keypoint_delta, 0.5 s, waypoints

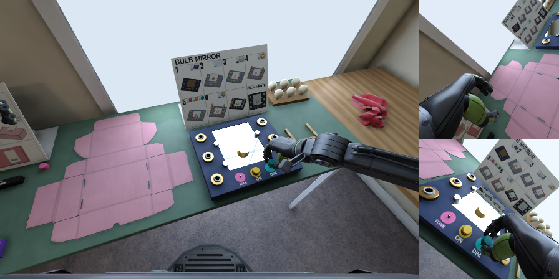R 220 536 322, 0 100 -1, -43 1 90, 19, tips 16 29 124, 24 63 125, 6 63 125, -10 43 56, -22 41 51. L -485 300 267, 0 100 1, -19 1 -98, 45, tips 15 -17 124, 24 -77 125, 6 -77 125, -10 -40 66, -22 -39 59. Base. Head 0 52. Camera 610, 0 78 62, 100 0 0

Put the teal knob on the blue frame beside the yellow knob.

R504522501493501513507500486t500509498i499496499m500495498r500500500l500500500 L500500500499500496501500504t500500500i500500500m500500500r500500499l500500499 B501501500
